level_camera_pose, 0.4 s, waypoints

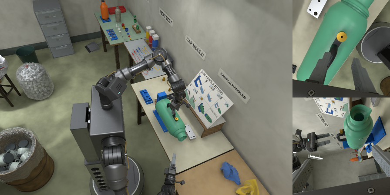R 221 1268 537, 22 0 98, 0 100 0, 110. L 257 1176 880, 0 100 1, -76 1 -65, 40. Base. Camera 1505, 2 76 65, 100 -3 0
R555817384522500598500600500110 L564794470500600501424501435040 B500500500

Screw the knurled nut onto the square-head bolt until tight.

R555817384522500598500600501110 L551784481500600501424500435040
